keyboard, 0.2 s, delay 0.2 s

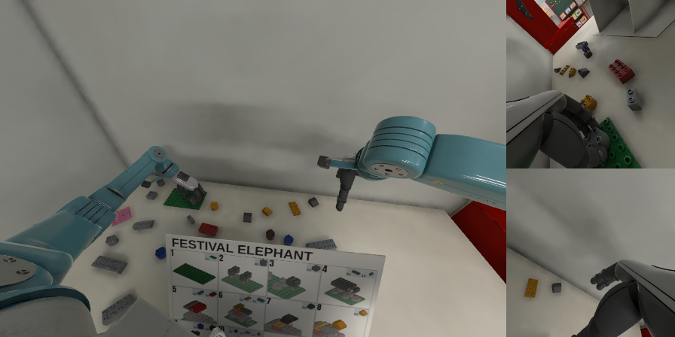R 229 327 300, 0 100 0, 40 0 92, 96, tips 15 -12 123, 21 106 124, 4 106 125. L -251 557 457, 0 100 0, -99 0 12, 24, tips 15 -28 124, 24 -66 125, 6 -67 125. Base. Camera 586, 0 65 76, 100 0 0

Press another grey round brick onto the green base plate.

L> f3 s1 x15 thumb 1 -4 -2 index 0 1 -1 middle 0 1 -1
